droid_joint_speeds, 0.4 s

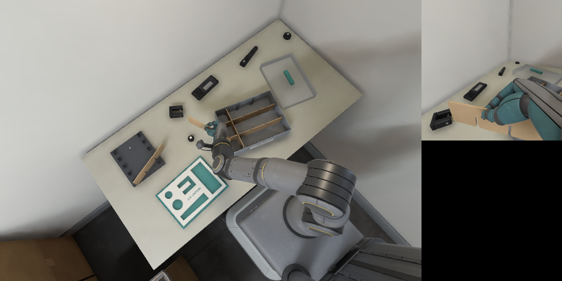R joints -31 14 -5 133 83 -43 21, 493 70 141, 70 21 -68, 28 -96 -2, 0, tips 13 35 105, 13 46 106, 6 37 54. Torso joints 537. Base. Camera 218 245 992, 26 -17 -95, -62 -78 -3

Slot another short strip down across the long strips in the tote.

[0.14, 0.04, -0.10, 0.02, 0.51, -0.32, 0.06, 1.00, 0.000, 0.000, 0.000, 0.000, 0.000, 0.000, 0.000, 0.000, 0.000, 0.000, 0.000, 0.000, 0.000]
